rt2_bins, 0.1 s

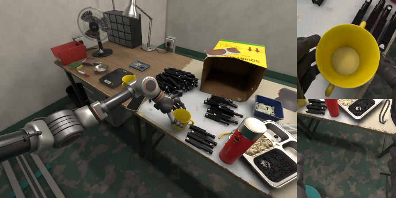R 448 -372 310, 69 25 -68, 34 -94 0, 126, tips 0 -75 145, 23 74 147, 0 74 147, -23 74 147. L 770 58 73, 34 -59 -73, -87 -50 -1, 78, tips 0 50 145, 23 -44 147, 0 -46 147, -23 -40 147. Camera 356 -86 575, 57 46 -68, 62 -79 -2

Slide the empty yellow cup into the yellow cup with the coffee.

0 128 128 128 128 128 128 0 128 128 128 128 128 128 128 128 128 128 128 128 128 128 136 128 128 128 128 128 128 128 128 128 128 128 128 128 128 128 128
